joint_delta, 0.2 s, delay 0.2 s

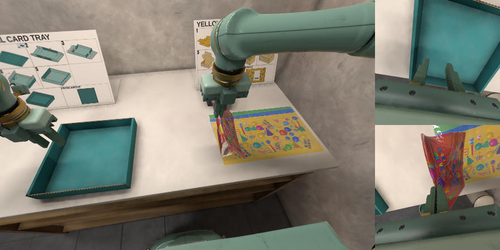R joints 113 37 -101 113 130 -101 107, 451 -142 960, -1 -2 -100, -2 -100 2, 2. L joints 87 70 -79 113 120 -109 76, 449 355 907, 0 0 -100, -2 -100 0, 35. Torso joints 267. Base. Head -8 53. Camera 169 -10 1294, 60 -8 -80, -14 -99 0

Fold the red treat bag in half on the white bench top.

R462328495407459552557501 L500500500500500501499500 B500500500 E500500
